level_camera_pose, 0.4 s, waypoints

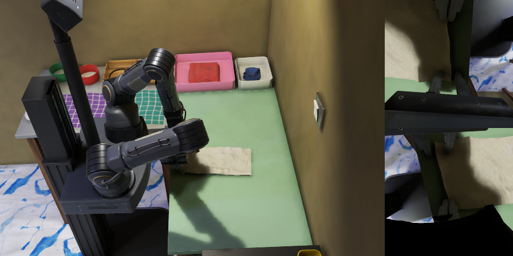R -131 1351 1202, 16 96 21, 98 -14 -11, 2. L -130 1355 1322, 7 100 -1, -99 7 11, 28. Base. Camera 1368, -4 68 73, 100 6 0
R467838551516596521598486489002 L467839580507600499401507511028 B500500500

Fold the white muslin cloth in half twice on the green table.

R467838551516596521598486489005 L468839580509600499401509511019
